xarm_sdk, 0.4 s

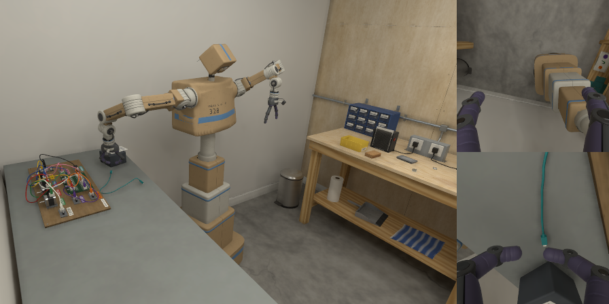R -213 -571 75, -17 16 -97, -74 -68 1, 25, tips 0 -21 130, 0 20 130. L 313 262 295, 0 0 -100, 0 -100 0, 126, tips 0 75 146, 0 -74 147. Base. Camera 1184 -1415 814, -54 75 -38, 80 60 6
right.set_servo_cartesian([-212.5, -571.4, 74.5, 179.2, 13.5, -47.7])
right.set_gripper_position(168)
right.move_thumb(0.0, -21.3, 130.2)
right.move_index(0.0, 20.1, 130.5)
left.set_servo_cartesian([312.9, 262.0, 294.6, 180.0, 0.1, 0.1])
left.set_gripper_position(850)
left.move_thumb(0.0, 74.6, 146.0)
left.move_index(0.0, -74.0, 146.6)
base.move(0.0, 0.0, 0.0)

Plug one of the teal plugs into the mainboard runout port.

right.set_servo_cartesian([-249.2, -563.8, 41.0, 180.0, 16.0, -39.1])
right.set_gripper_position(169)
right.move_thumb(0.0, -21.3, 130.3)
right.move_index(0.0, 20.4, 130.6)
left.set_servo_cartesian([312.7, 261.9, 294.7, 180.0, 0.1, 0.1])
